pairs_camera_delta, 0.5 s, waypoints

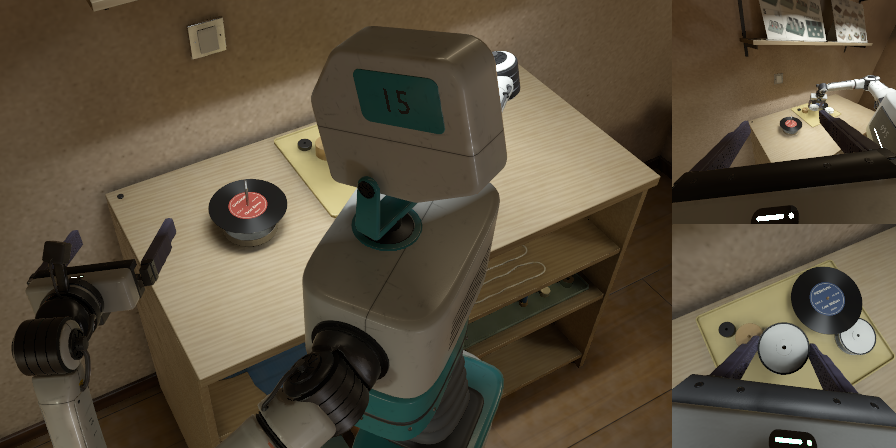R 50 -214 1918, 6 30 95, 99 8 -8, 91. L -300 16 1111, 7 -46 88, 98 -12 -14, 128. Base. Camera 2114, -1 -70 -71

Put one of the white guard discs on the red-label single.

R: position x=-84 y=+3 z=-107 rotation rx=+0.1 ry=-22.4 rz=-22.8 grip=-11 | L: position x=+0 y=+0 z=+0 | base forward=+0 left=+0 turn_left=+0.0
